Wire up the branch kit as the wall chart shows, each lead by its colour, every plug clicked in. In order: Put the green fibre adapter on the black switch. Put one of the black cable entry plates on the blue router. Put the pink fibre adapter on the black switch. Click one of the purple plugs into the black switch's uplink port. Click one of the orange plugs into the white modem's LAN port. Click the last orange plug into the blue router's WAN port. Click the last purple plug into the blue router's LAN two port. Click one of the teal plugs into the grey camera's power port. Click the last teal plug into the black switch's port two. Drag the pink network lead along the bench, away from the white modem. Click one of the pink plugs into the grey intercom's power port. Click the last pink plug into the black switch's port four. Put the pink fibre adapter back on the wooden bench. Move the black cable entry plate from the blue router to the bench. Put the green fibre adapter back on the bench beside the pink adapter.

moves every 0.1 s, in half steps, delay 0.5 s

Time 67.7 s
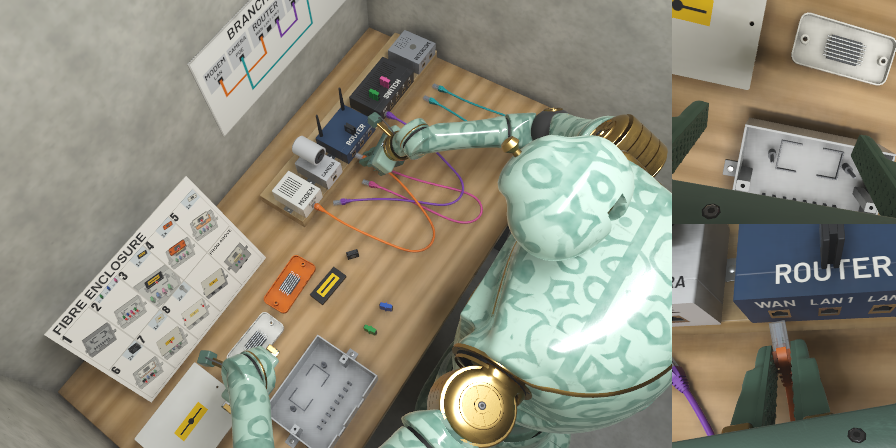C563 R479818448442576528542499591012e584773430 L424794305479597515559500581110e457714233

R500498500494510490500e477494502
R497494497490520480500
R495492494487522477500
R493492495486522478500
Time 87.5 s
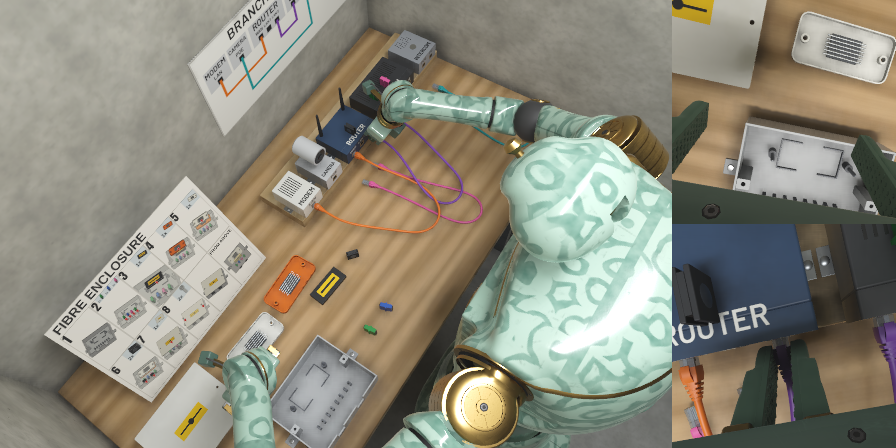C563 R486816464467591524558500581012e574768433 L424794305479597515559500581110e457714233

R506498495
hold
hold
R506498495500500500515
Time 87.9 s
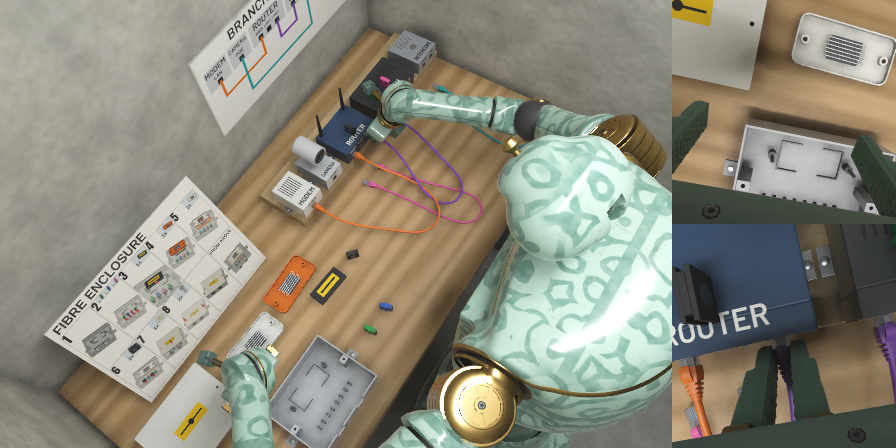C563 R486816464466591524558500581012e575768433 L424794305480597515559500581110e457714233

hold
R506498497
hold
R503490497
R509470495
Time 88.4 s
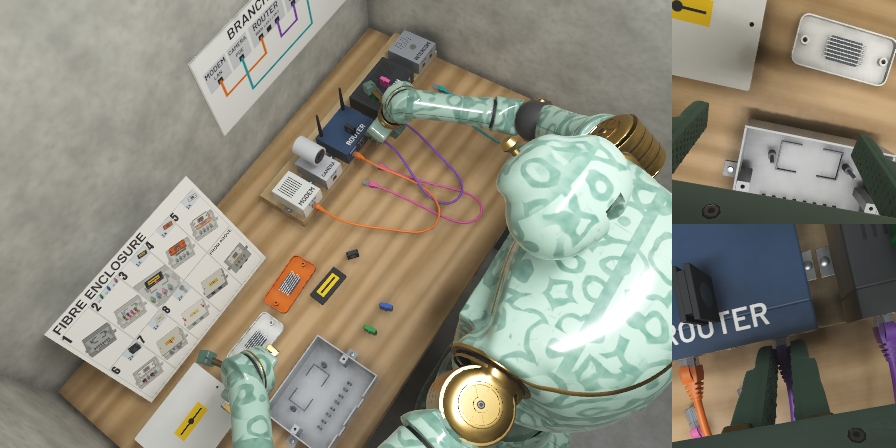C563 R486816464466591525558500581015e576768433 L424794305480597515559500581110e457714233

R524452500
R542444511
R559456533500502500500
R575480557499504499500
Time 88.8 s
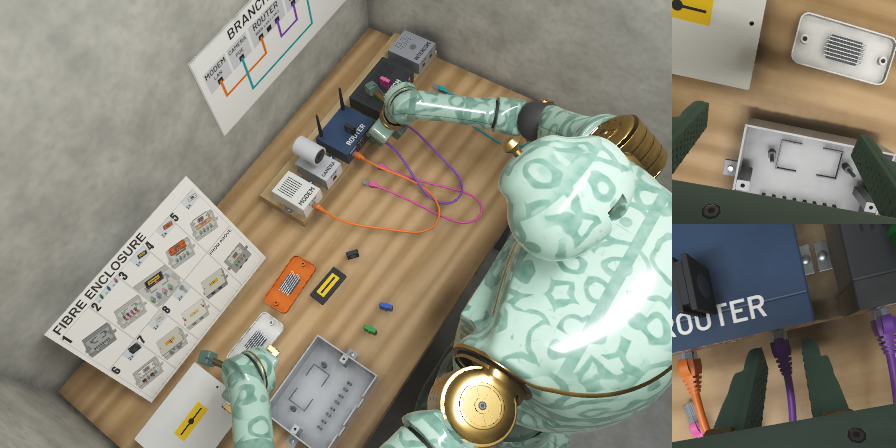C563 R487816464466591525558500581027e577769433 L424794305480597515559500581110e457714233

R581498570
R581502573500502500500
R581502573500504500503
R582502571500504500500
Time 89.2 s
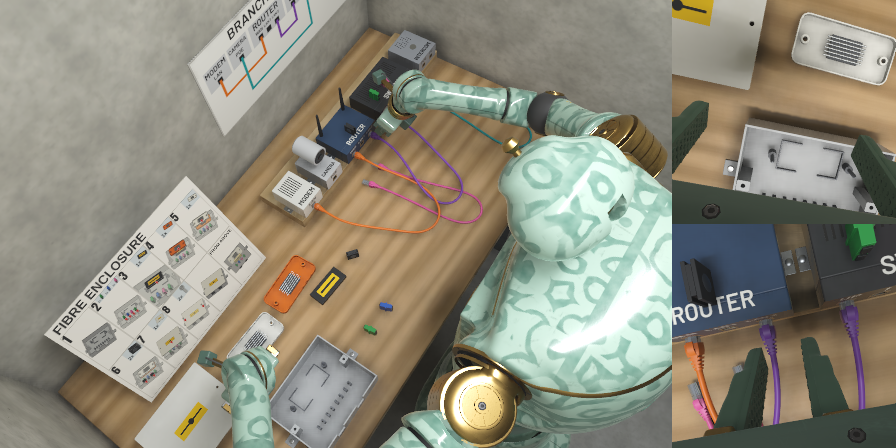C563 R494806465466591525559500581027e582766436 L424794305480597515559500581110e457714233

R577514568
R568534558500502500500
R550548541
R528548523
